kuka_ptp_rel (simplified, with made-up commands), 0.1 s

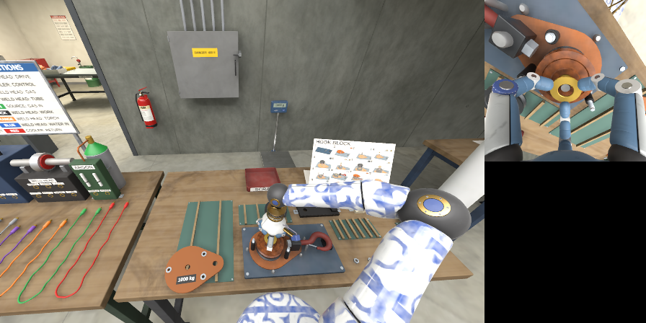R joints 58 54 83 128 -63 63 -43, 405 36 78, 0 1 -100, -26 97 1, 41, tips 0 -28 133, 25 15 133, -25 14 133. Torso joints 576. Base. Camera 27 151 743, 80 0 -60, -1 -100 0

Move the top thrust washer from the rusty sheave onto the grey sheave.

PTP_REL {A1 0.31, A2 -0.20, A3 0.69, A4 -1.38, A5 1.05, A6 1.07, A7 -1.43}
GRIP(26.8)
